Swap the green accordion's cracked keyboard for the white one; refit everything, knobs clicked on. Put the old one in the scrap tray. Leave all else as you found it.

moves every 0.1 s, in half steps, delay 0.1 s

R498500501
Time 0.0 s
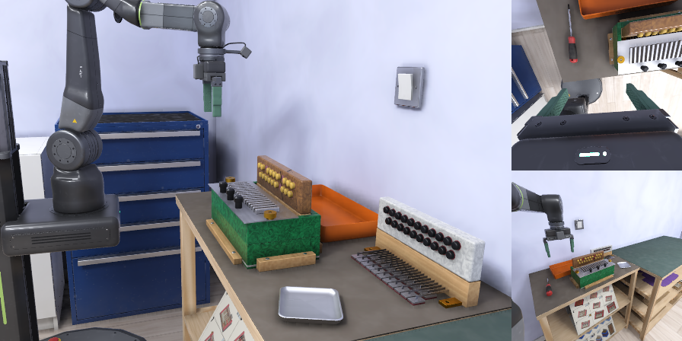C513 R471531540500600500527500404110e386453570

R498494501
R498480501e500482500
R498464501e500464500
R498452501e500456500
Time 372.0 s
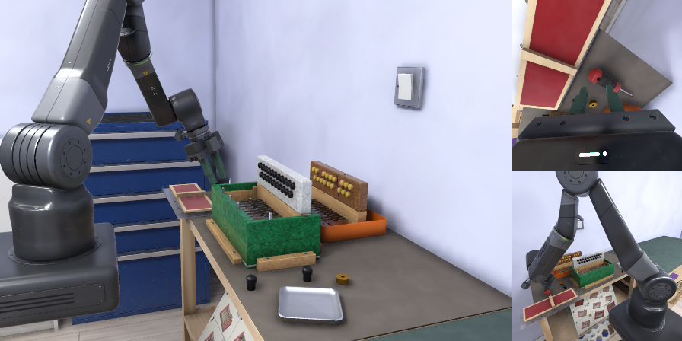C513 R473582566537593502562474574035e422456517

R473492492531582520500
R473492492527582518500
R473494492520584515500
R473492490513588515500
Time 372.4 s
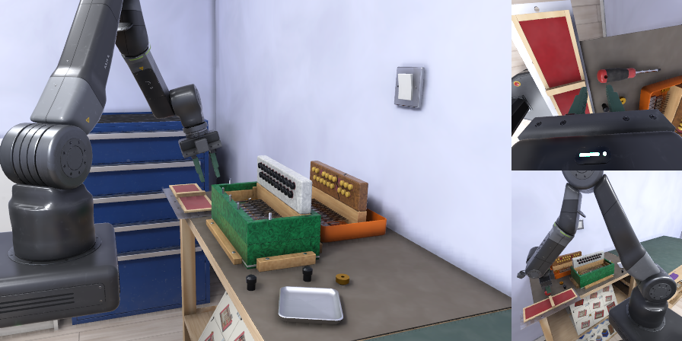C513 R468581565527596504593473525035e421453513

R472492488510588515500
R473492490509588513500
R474494491510588515500
R474496491510588515500
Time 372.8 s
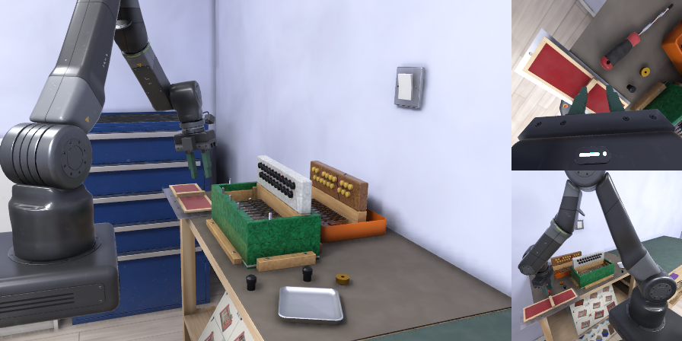C513 R461579563515599498586486451035e420452512

R477496492509588516500
R479498495509582516500
R482504495507560510500
R482510495503534505500
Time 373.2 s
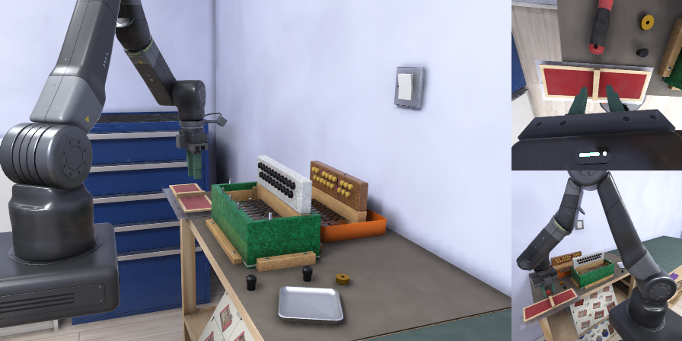C513 R456579562502600499541498409035e421451511

R488508496502514503500
hold
R500500497
hold
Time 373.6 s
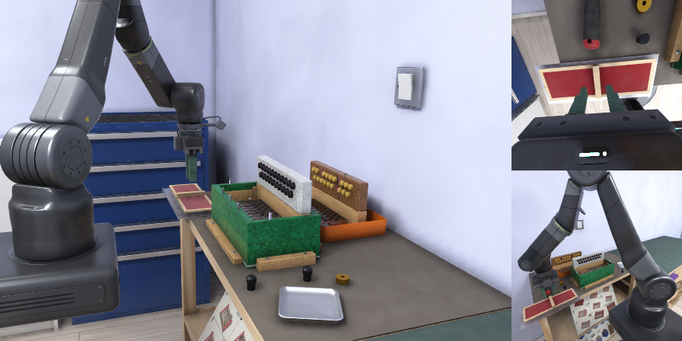C513 R454580561500600500531500405035e421451511

hold
hold
R500498497
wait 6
R499512496
R498528497
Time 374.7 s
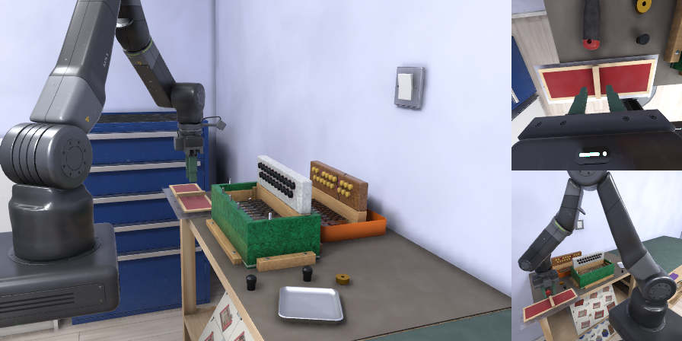C513 R455581561501600500531500405035e421451511

R498536497
R498534497
R499532496
R500528497
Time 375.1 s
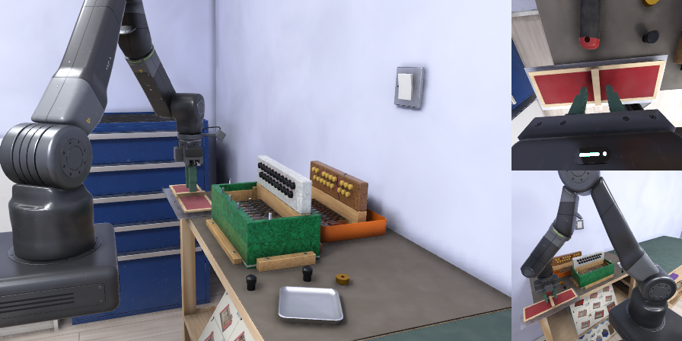C513 R454588561500600500531500405035e422455515

R499516498
hold
hold
R500498497500500500465
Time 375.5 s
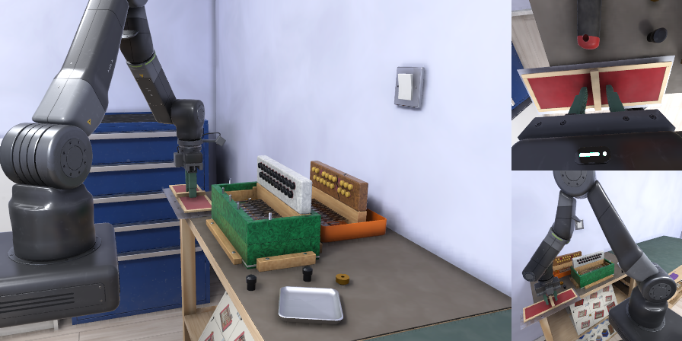C513 R454592561500600500531500405035e423457518

hold
hold
R499498498
hold
hold
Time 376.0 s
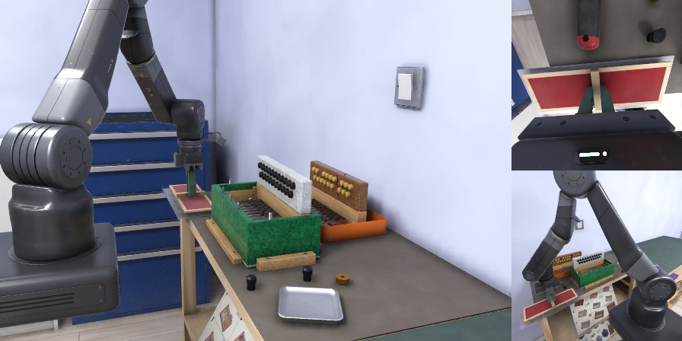C513 R454592561500600500531500405013e423457518

hold
hold
R498476497
R497450495
R490430483
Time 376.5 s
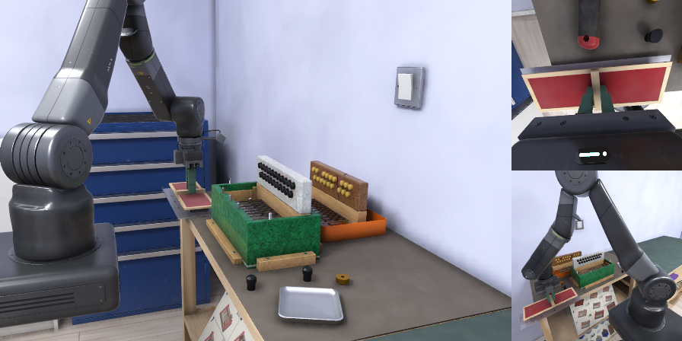C513 R454588561500600500531500405013e422456517

R485418469
R484406450
R490404431
R510424410
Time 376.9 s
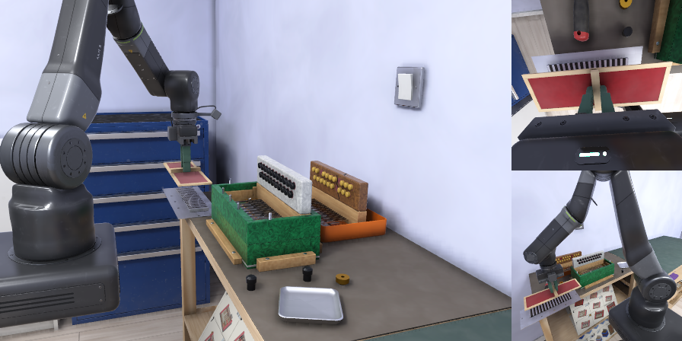C513 R451570552501600501532500405013e417446501

R531452395
R545476387
R551490385
R557498386
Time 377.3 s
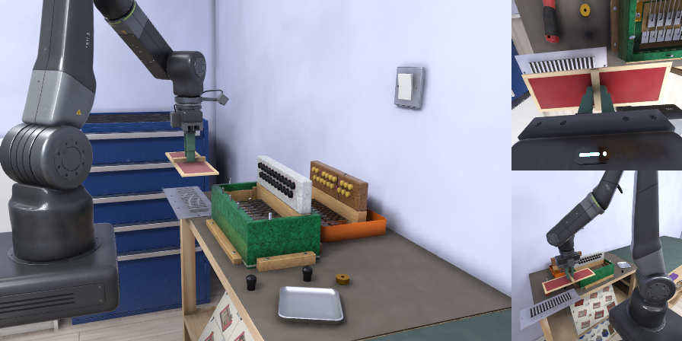C513 R459560530500600501532501405013e415438481

R563500387
R569500390
R573500395
R581500404
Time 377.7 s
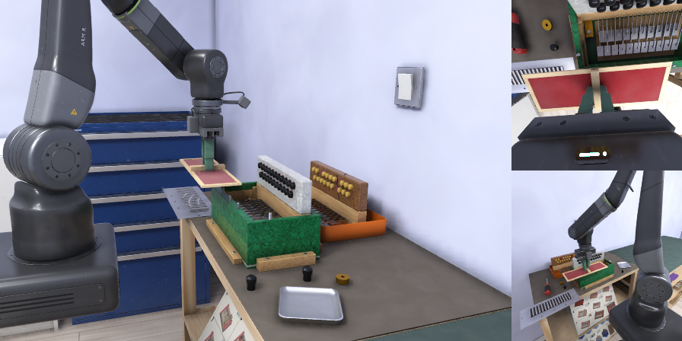C513 R473560506500600501532501405013e417436471

R585504413
R579516435
R566526458
R548532481
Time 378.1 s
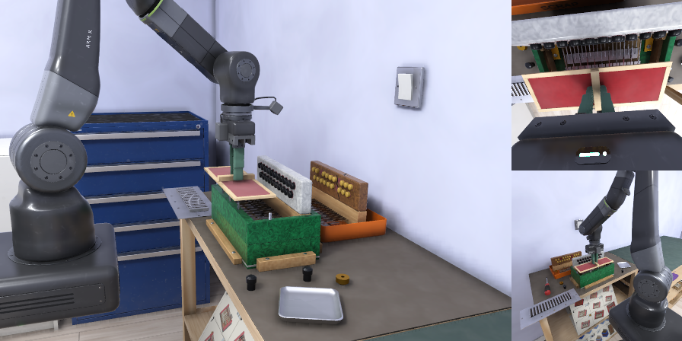C513 R490562490500600501531501405013e426438470

R534532496
R518522502
hold
hold
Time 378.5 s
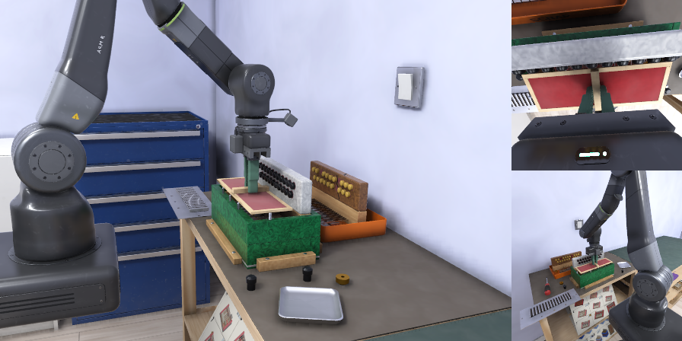C513 R497568489500600500532500405013e435441473

hold
hold
hold
R499498498
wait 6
R500502500
R504504502
